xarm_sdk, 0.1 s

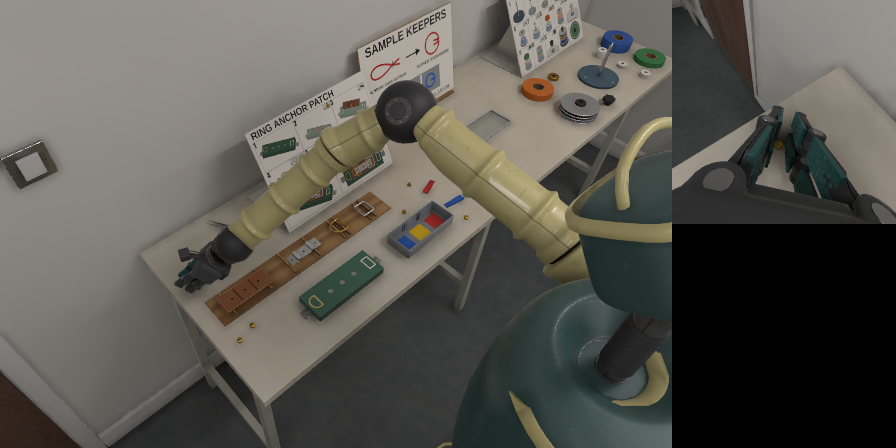R 889 209 833, 50 40 -77, 62 -78 0, 15. Camera 69 470 1943, 48 -45 -75, -69 -73 0
arm.set_servo_cartesian([888.9, 209.0, 832.7, -179.8, -40.0, 38.2])
arm.set_gripper_position(112)

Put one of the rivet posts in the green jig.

arm.set_servo_cartesian([889.2, 208.9, 832.4, -179.8, -39.9, 38.2])
arm.set_gripper_position(0)
